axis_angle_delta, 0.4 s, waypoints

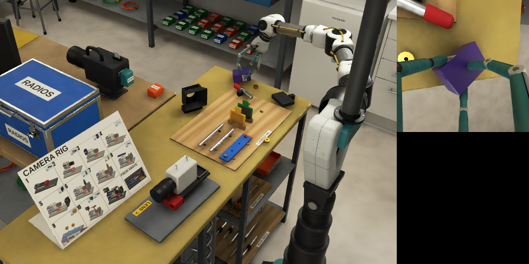R 668 -597 54, 36 22 -91, 84 -51 21, 46, tips 0 -36 199, 13 8 197, -32 20 199. Base. Camera -291 1144 1300, 44 -63 -64, -81 -58 1

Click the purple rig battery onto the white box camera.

position: 0.0 0.1 4.7; rotation: -0.53 0.85 0.02 7.8; gripper: 3.0; thumb: 0.0 0.7 -0.1; index: -0.3 -0.1 -0.1; middle: 0.8 -1.0 -0.2
base: 0.0 0.0 0.0
